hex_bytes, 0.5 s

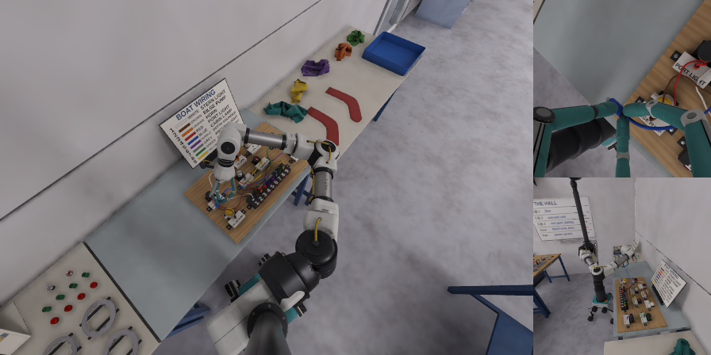R -202 854 337, -25 89 -37, 51 45 74, 8, tips 0 -13 200, 7 4 199, -8 6 200. Base. Camera 1099, 0 89 46, 100 0 0

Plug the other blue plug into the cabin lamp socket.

9359B23BF5E985E8DDFFF800800800800800800800800800800800800
